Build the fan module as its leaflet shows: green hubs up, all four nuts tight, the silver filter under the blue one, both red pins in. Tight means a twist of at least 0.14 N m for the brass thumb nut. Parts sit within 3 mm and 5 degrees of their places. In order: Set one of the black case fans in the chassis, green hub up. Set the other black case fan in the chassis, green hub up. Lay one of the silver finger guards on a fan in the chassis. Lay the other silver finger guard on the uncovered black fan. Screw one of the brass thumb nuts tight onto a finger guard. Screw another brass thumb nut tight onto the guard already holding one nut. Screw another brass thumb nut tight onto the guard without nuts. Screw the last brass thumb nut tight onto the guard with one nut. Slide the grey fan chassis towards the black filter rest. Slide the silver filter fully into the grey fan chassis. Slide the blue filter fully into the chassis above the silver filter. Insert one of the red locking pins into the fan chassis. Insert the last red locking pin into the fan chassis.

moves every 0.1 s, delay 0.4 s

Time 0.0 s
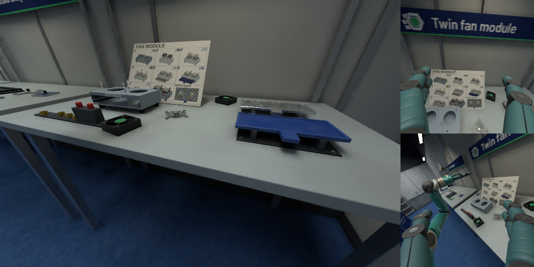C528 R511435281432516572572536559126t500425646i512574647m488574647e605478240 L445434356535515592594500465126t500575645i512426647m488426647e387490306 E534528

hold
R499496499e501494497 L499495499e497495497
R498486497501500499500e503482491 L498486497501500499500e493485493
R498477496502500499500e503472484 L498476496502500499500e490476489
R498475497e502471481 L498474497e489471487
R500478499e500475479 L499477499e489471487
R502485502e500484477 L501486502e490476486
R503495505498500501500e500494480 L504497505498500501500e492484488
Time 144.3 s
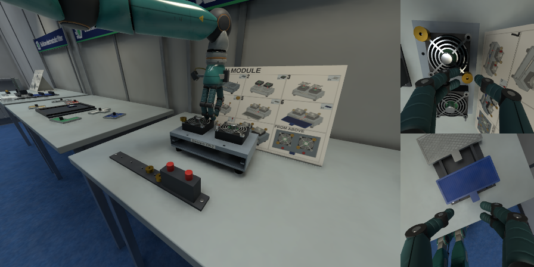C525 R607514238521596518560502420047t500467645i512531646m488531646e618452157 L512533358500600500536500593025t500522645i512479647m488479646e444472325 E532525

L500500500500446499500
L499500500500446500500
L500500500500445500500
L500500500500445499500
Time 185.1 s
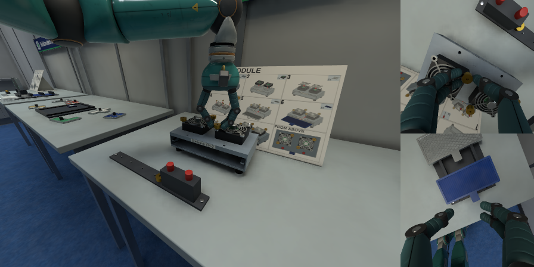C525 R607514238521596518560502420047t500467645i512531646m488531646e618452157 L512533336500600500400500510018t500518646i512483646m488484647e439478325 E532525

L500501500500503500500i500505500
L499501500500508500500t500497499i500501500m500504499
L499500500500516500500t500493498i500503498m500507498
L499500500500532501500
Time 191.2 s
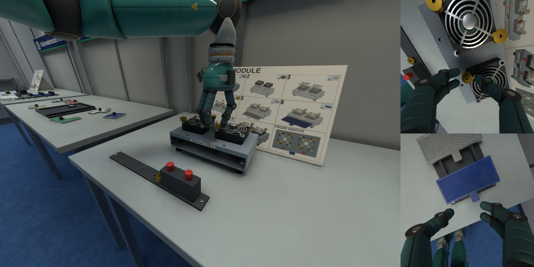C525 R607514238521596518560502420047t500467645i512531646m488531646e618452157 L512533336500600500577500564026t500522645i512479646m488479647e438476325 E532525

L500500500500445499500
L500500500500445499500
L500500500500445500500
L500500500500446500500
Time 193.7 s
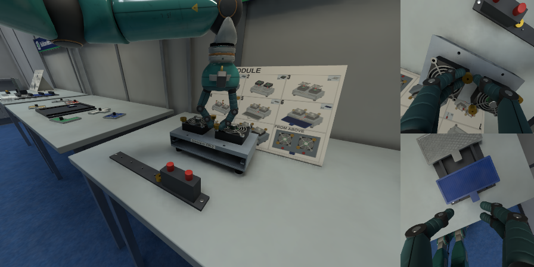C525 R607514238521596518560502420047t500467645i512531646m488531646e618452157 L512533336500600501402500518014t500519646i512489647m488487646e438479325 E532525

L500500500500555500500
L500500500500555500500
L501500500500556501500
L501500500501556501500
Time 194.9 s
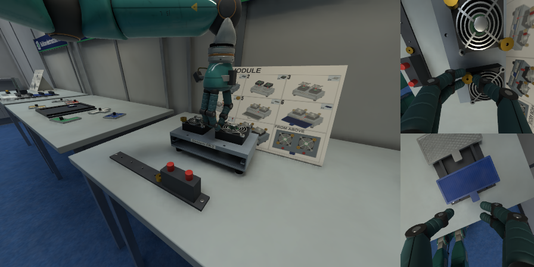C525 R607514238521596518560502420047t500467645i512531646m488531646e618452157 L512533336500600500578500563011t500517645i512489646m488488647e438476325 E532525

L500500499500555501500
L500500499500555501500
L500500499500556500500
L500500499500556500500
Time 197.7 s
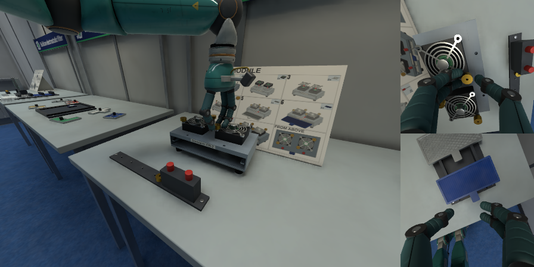C525 R607514238521596518560502420047t500467645i512531646m488531646e618452157 L512533336500600500433500425023t500522645i512482646m488482647e439473325 E532525

L500500500500445499500
L499500500500446500500
L500500500500446500500
L500500500500445499500
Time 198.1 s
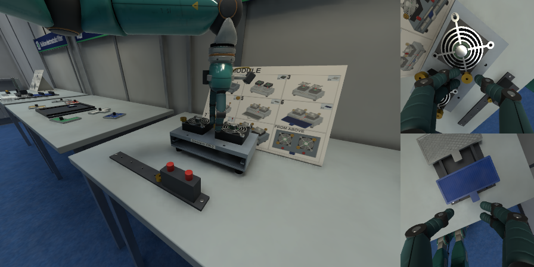C525 R607514238521596518560502420047t500467645i512531646m488531646e618452157 L512533336500600500520500402025t500522645i512480646m488479647e438474325 E532525

L500501500500445499500e499499500
L500500500500445499500
L500499500500445500500
L500500500499445500500
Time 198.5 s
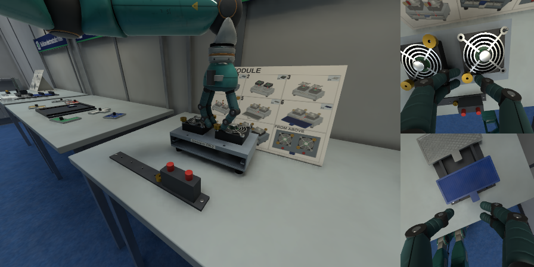C525 R607514238521596518560502420047t500467645i512531646m488531646e618452157 L512533336500600500580500439025t500522645i512479646m488479647e438475325 E532525

L500500500500446499500
L500500500500446499500
L500500500500445500500
L500501500500445500500
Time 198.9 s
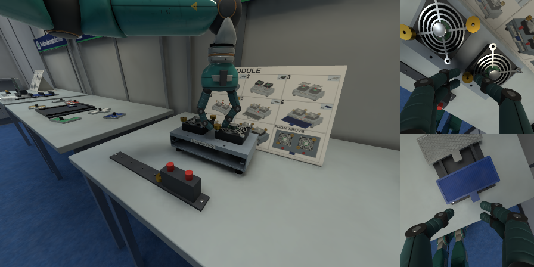C525 R607514238521596518560502420047t500467645i512531646m488531646e618452157 L512533336500600500598500518025t500522645i512479646m488479647e438475325 E532525

L500500500500445500500
L500500500500445499500
L500500500500445499500e500499500
L500500500499446499500
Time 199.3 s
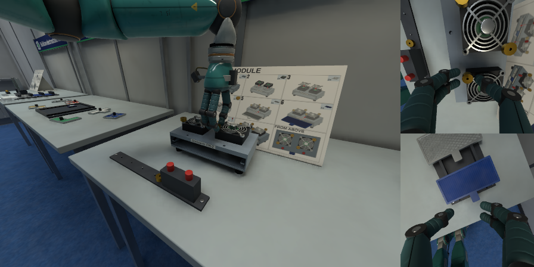C525 R607514238521596518560502420047t500467645i512531646m488531646e618452157 L512533336500600500554500584025t500522645i512479646m488479647e438476325 E532525

L500500500500446500500
L500501500500445500500
L500500500500445499500
L500500500500445499500
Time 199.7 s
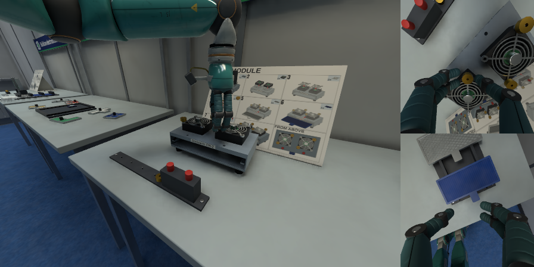C525 R607514238521596518560502420047t500467645i512531646m488531646e618452157 L512533336500600500475500597025t500522645i512479646m488479647e438477325 E532525

L500500500500449500500
L500500500499468500500
L500500500
hold
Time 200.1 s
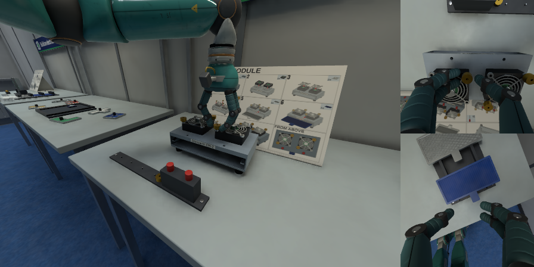C525 R607515238521596518560502420047t500467645i512531646m488531646e618452157 L512533336500600501412500547025t500522645i512479646m488479647e438478325 E532525

hold
Lt500495500i500504500m500505500
hold
Lt500495500i500504500m500505500
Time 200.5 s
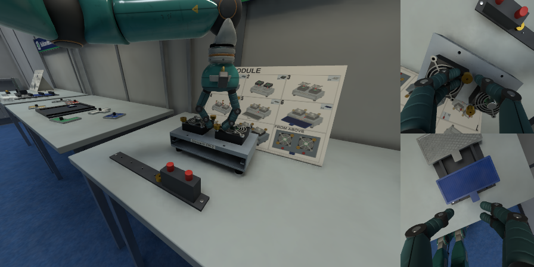C525 R607515238521596518560502420047t500467645i512531646m488531646e618452157 L512533336500600500401500510025t500522645i512479646m488479647e439479324 E532525

Lt500498500i500504500m500506500
L500500500500501500500t500501500i500504501m500506500
Lt500501500i500504501m500506500
L500500500500502500500i500505500m500501500
L500500500500504500500i500506500m500500499
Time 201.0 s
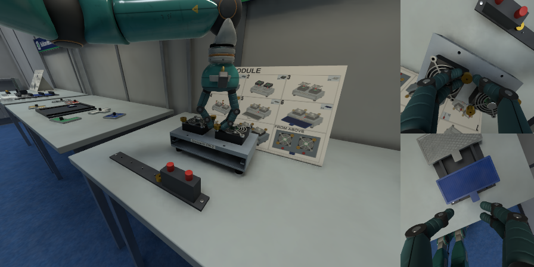C525 R607515238521596518560502420047t500467645i512531646m488531646e618452157 L512533336500600500401500511017t500518646i512483646m488484647e439479324 E532525

L500500500500508500500i500506500
L500500500500515500500t500491497i500506497m500509497
L499500500501531500500t500482492i500512494m500516494
L499500500501545500500t500475488i500517491m500520491
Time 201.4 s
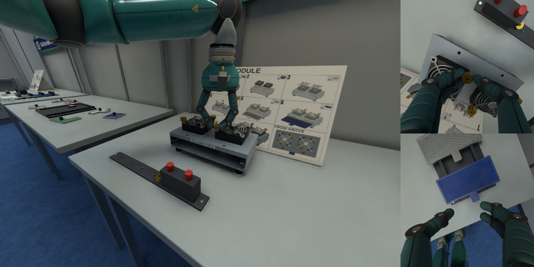C525 R607515238521596518560502420047t500467645i512531646m488531646e618452157 L512533336500600500401500514014t500519646i512488647m488487647e439479324 E532525

L500500500500552501500t500482492i500512494m500515494
L500499500500553501500t500485494i500511495m500513495
L500499500500553500500
L500500500500553500500
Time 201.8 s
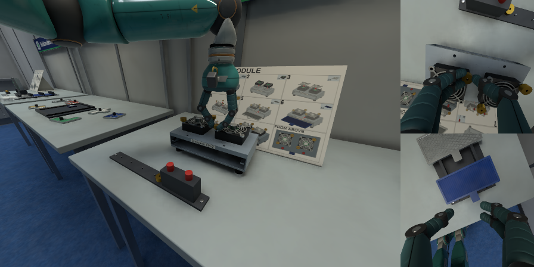C525 R607515238521596518560502420047t500467645i512531646m488531646e618452157 L512533336500600500412500547009t500516645i512491646m488490646e438479324 E532525

L500500500500553501500
L500499500500553501500
L500500500500553500500
L500500500500553500500
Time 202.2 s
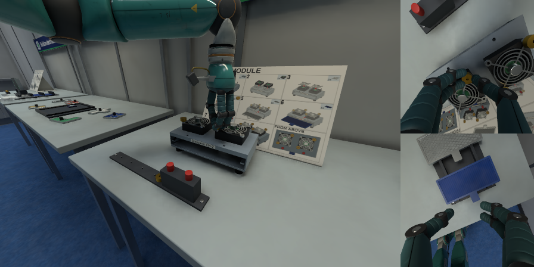C525 R607515238521596518560502420047t500467645i512531646m488531646e618452157 L512533336500600500471500596009t500516645i512491646m488490646e438477325 E532525

L500500500501553500500
L501500499501553500500
L501499499500553501500
L500499499500553501500
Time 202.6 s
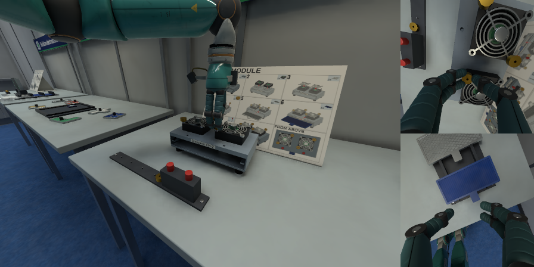C525 R607514238521596518560502420047t500467645i512531646m488531646e618452157 L512534336500600500548500587009t500516645i512491646m488490646e438477325 E532525

L500500499500553500500t500482492i500512494m500515494
L500500499500553500500t500480490i500514493m500516493
L500499499500553500500t500478489i500516492m500518492
L500499499500553500500
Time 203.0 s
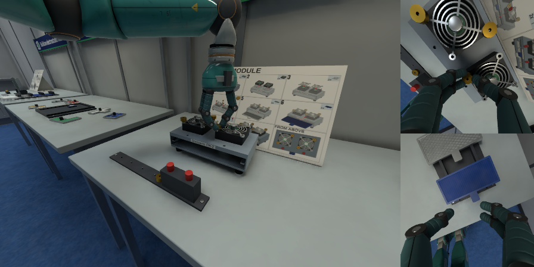C525 R607515238521596518560502420047t500467645i512531646m488531646e618452157 L512533336500600500596500526009t500516645i512491646m488490646e438476325 E532525

L500499499500553500500
L500499499500552500500
L500499499500542500500
L500499499500532500500
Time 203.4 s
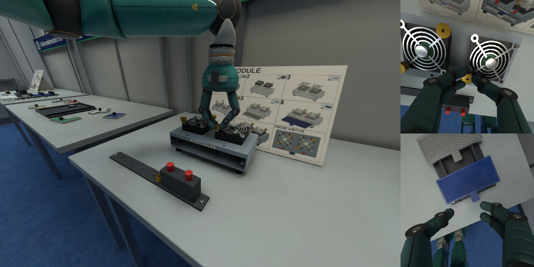C525 R607515238521596518560502420047t500467645i512531646m488531646e618452157 L512534336500600500586500450008t500516645i512491646m488490646e438475325 E532525

L500499499500528500500
L499499499500527500500
L499499499500527500500
L500499499500527500500
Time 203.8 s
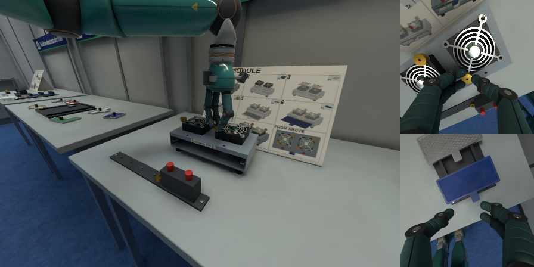C525 R607515238521596518560502420047t500467645i512531646m488531646e618452157 L512534336500600499535499406008t500516645i512491646m488490646e438475325 E532525

L500499500500527500500
L500499500500527500500
L500499500500527500500
L500499500500527500500
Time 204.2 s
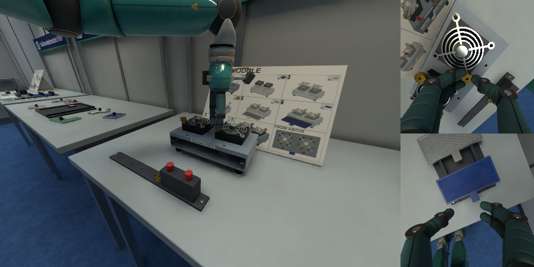C525 R607515238521596518560502420047t500467645i512531646m488531646e618452157 L512534336500600500495500400008t500516645i512491646m488490646e438474325 E532525

L500499500500527500500
L500499500500527500500
L500499500500527500500
L500499500500527501500
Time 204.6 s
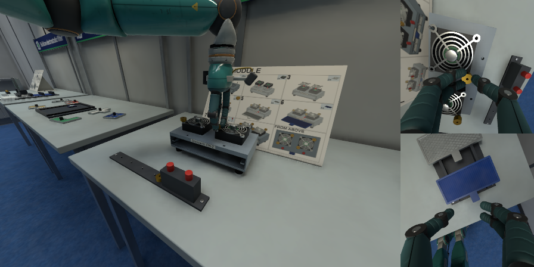C525 R607515238521596518560502420047t500467645i512531646m488531646e618452157 L512534336500600500456500410008t500516645i512490646m488491646e438474325 E532525

L500499499500527501500
L500500499500526500500
L500500499500520500500i500518491m500516492
L500499499500514500500
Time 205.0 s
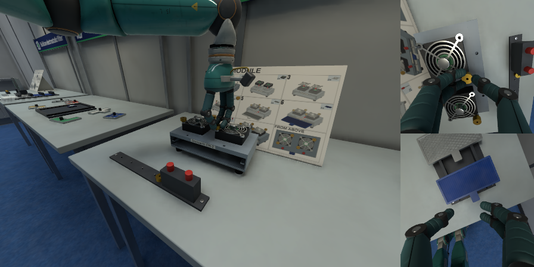C525 R607515238521596518560502420047t500467645i512531646m488531646e618452157 L512534336500600500424500435008t500516645i512490646m488491646e438474325 E532525

L500499500500510500500
L500500500500497500500
hold
hold
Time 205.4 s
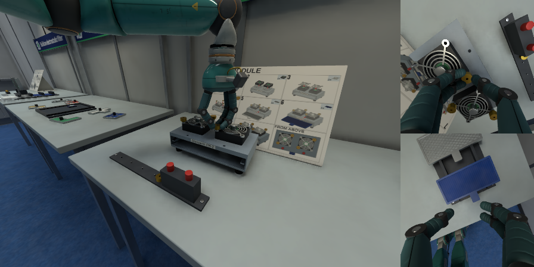C525 R607515238521596518560502420047t500467645i512531646m488531646e618452157 L512534336500600500406500465008t500516645i512489646m488491646e438474325 E532525

hold
hold
Lt500487494i500512495m500510496
Lt500498499i500502499m500502499
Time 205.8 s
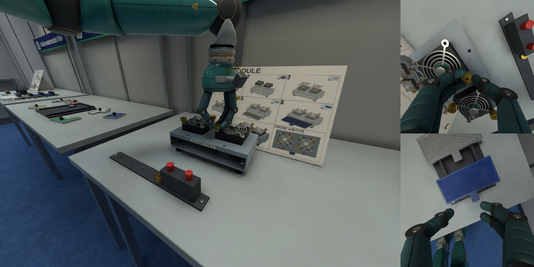C525 R607515238521596518560502420047t500467645i512531646m488531646e618452157 L512534336500600500408500462008t500516645i512489646m488491646e438474325 E532525

Lt500501500i500499500m500499500
Lt500502500i500498500m500498500
Lt500503500i500497500m500497500
Lt500506500i500492500m500491500
Lt500507500i500490500m500487500
Lt500503501i500493500m500488500
Lm500494500
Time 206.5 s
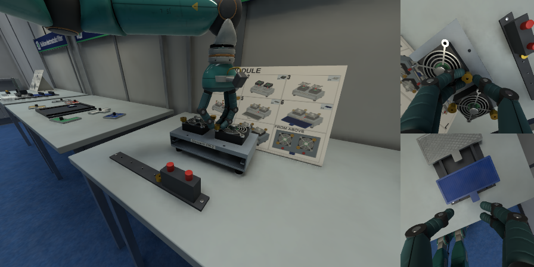C525 R607515238521596518560502420047t500467645i512531646m488531646e618452157 L512534336500600500408500462012t500518645i512487647m488490646e438474325 E532525

Lm500499500
Lt500499500
L500499500
L499495499m500501500
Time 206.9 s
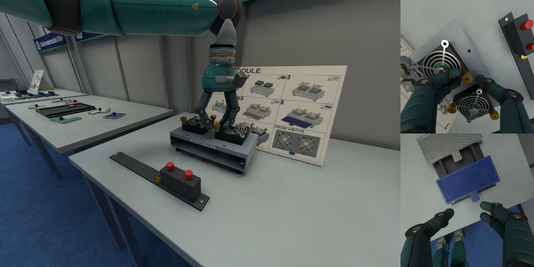C525 R607515238521596518560502420047t500467645i512531646m488531646e618452157 L512534336500600500407500462029t500524645i512479647m488479646e438474325 E532525

L498486498
L494481496501494499500
L487484491502480498500
L481492487502467497500
L480498487502458496500
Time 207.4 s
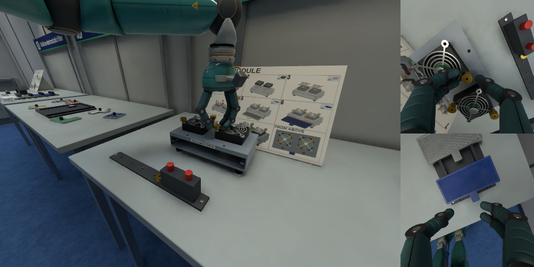C525 R607515238521596518560502420047t500467645i512531646m488531646e618452157 L512533336500600500407500462028t500523646i512478647m488478646e438473325 E532525

L481501487503454495500
L482503488502453494500
L484505489501453493500
L485506489500453493500
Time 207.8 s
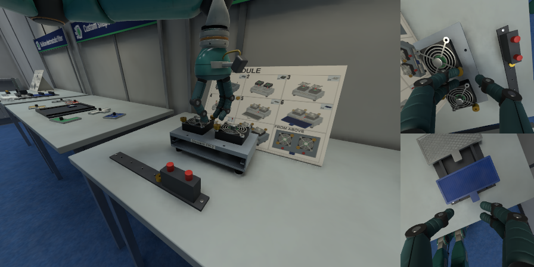C525 R607515238521596518560502420047t500467645i512531646m488531646e618452157 L507527332502600503421503438028t500523646i512478647m488478646e431470324 E532525

L486506490499452493500
L486506491498452492500e483499494
L486507491497452493500e484499495
L487508491496453493500e487501495
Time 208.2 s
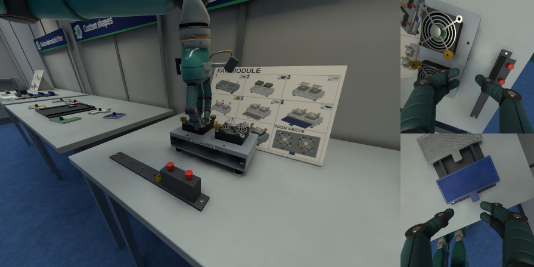C525 R607515238521596518560502420047t500467645i512531646m488531646e618452157 L499528327506599509480510403028t500523646i512478647m488478646e421470322 E532525

L487509491496453494500
L487508492495452495500
L487510491493452496500
L488510491493453496500
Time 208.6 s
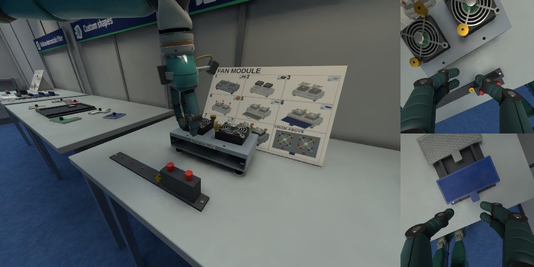C525 R607515238521596518560502420047t500467645i512531646m488531646e618452157 L493530323508599513550507414028t500523646i512478647m488478646e413470320 E532525

L487511491494453497500
L486513492493453499500
L486514491493453500500e494504497
L486517491494454501500e494504497
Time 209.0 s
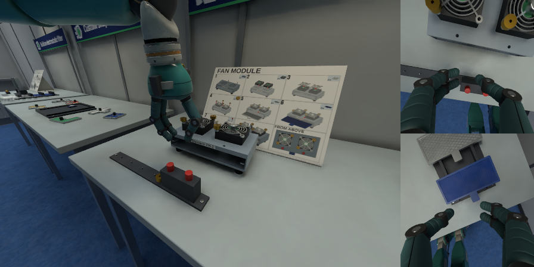C525 R607515238521596518560502420047t500467645i512531646m488531646e618452157 L486535319507599510597496477028t500523646i512478647m488478646e408473318 E532525

L486520491495460501500
L489522492496475501500
L492520494498489501500
L496511498500496501500
